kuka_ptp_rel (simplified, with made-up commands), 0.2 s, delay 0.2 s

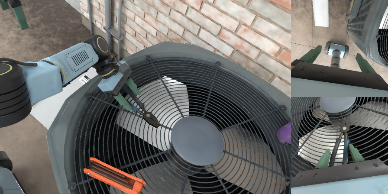R joints 80 15 -110 41 -121 75 -72, 647 -321 20, 25 -60 -76, -93 -38 -1, 59. L joints 90 16 -80 82 89 -100 66, 485 44 200, 0 0 -100, 0 -100 0, 110. Torso joints 441. Camera 334 -614 615, 48 36 -80, 72 -69 11

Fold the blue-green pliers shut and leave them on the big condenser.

R: PTP_REL {A1 -0.01, A2 -0.14, A3 0.03, A4 -0.40, A5 0.03, A6 -0.07, A7 -0.17}
R: GRIP(52.5)
L: PTP_REL {A1 0.00, A2 -0.04, A3 -0.01, A4 -0.10, A5 -0.01, A6 0.00, A7 -0.06}
